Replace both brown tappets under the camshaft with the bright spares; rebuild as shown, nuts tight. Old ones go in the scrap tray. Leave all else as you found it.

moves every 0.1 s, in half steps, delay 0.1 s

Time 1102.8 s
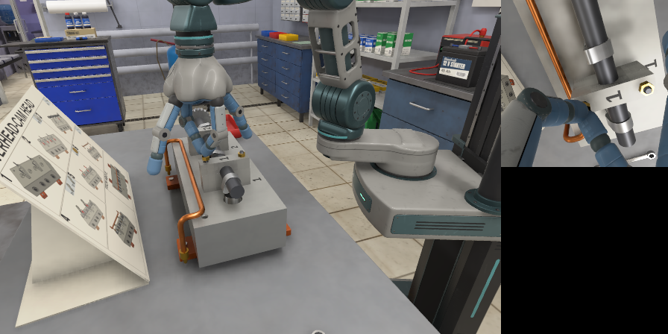C528 R478558378500600500561500421000t500491653i601500654m500504653r401500655e536493422

R500500500500622498500t500495503i494500503m500506503r504500501
R500500500500622500500i503500498r494500497
R500500500500622500500t500507496i510500495m500489494r487500494
R500500500500622500500t500522486i511500494m500470477r487500494
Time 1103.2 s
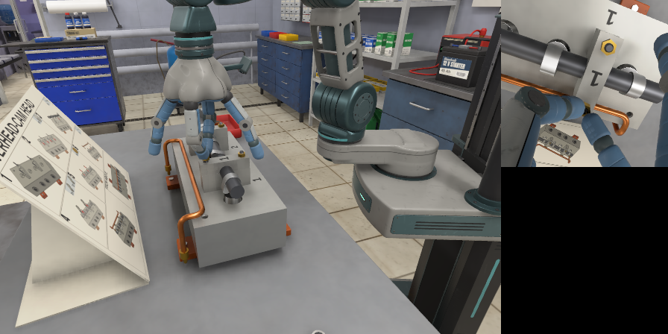C528 R478558378500600500476500403004t500487656i597500656m500509655r404500656e537492420

R500500500500622498500t500530478i504500498m500460463r495500498
R500500500500620500500t500523484i494500503m500469472r507500503
R500500502500620500500t500517489m500476480r508500504
R500500500498622500500t500511493i492500504m500483487r508500504
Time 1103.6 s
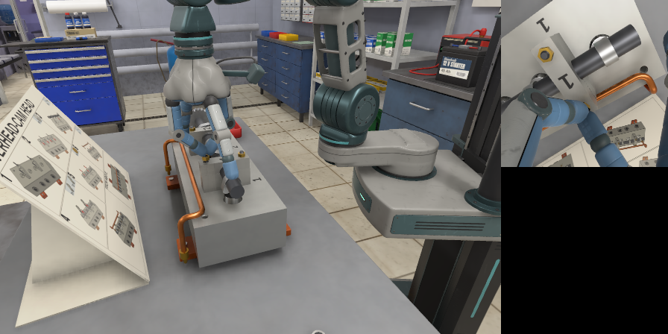C528 R478558378500600500409500458000t500492653i602500654m500504652r399500654e538491417

R500500500498622500500t500505497i492500504m500491494r508500503
R500500500500622500500t500499500i492500503m500500499r508500503
R502500500500622500500t500494503m500507503r507500503
R500500500500622500500t500495502i504500498m500507503r495500498
